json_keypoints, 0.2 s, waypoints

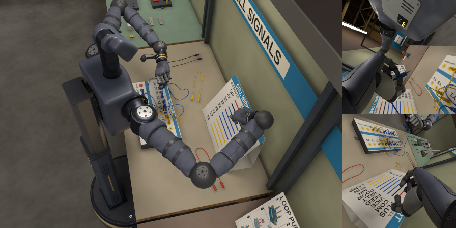R 458 -399 292, 27 5 -96, -14 99 1, 13, tips 17 27 106, 17 67 107, 6 43 74, -10 40 66, -22 39 60. L 303 0 261, -2 -64 -77, 60 61 -52, 1, tips 19 -35 106, 19 -56 108, 6 -46 62, -10 -43 55, -22 -42 50. Base. Camera -223 -896 1385, 33 52 -79, 85 -52 1
{"right": {"points": [425.8, -404.5, 407.8, 460.6, -415.1, 292.3, 456.0, -382.7, 292.6], "thumb": [17.2, 27.4, 106.3], "index": [17.3, 66.8, 107.4], "middle": [6.4, 43.3, 73.8], "ring": [-10.1, 40.2, 66.0], "little": [-21.6, 38.9, 59.7]}, "left": {"points": [306.2, 76.4, 352.9, 309.7, 6.0, 255.2, 297.2, -6.6, 266.0], "thumb": [18.6, -35.0, 106.0], "index": [18.6, -56.1, 107.6], "middle": [6.3, -45.6, 62.0], "ring": [-10.5, -43.2, 55.3], "little": [-22.2, -42.2, 50.3]}, "base": [0.0, 0.0, 0.000]}

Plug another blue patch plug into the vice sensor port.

{"right": {"points": [425.8, -404.4, 407.7, 460.6, -415.2, 292.2, 456.0, -382.5, 292.5], "thumb": [17.2, 27.3, 106.3], "index": [16.9, 66.7, 107.3], "middle": [6.4, 43.4, 74.0], "ring": [-10.2, 40.1, 66.0], "little": [-21.5, 39.0, 59.7]}, "left": {"points": [290.6, 85.6, 344.3, 292.1, 12.0, 249.1, 277.1, 2.5, 258.3], "thumb": [19.4, -42.5, 102.5], "index": [20.1, -48.6, 103.6], "middle": [6.3, -45.7, 62.0], "ring": [-10.7, -42.9, 55.4], "little": [-21.5, -41.3, 50.8]}, "base": [0.1, 0.0, 0.000]}
